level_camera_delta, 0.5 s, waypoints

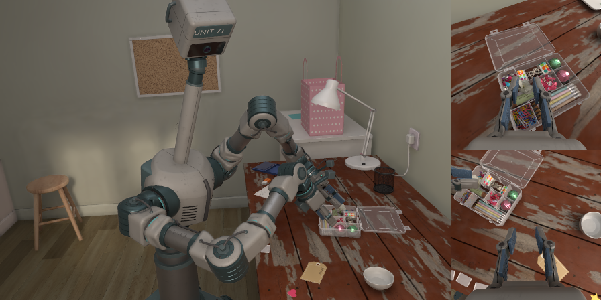R 284 612 1072, 54 82 20, 37 -1 -93, 37. L 379 662 1275, 63 62 -48, -60 0 -80, 27. Base. Camera 731, -2 32 95, 100 7 0

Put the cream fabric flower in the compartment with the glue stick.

R500500500 L499515500500500500513 B500500500
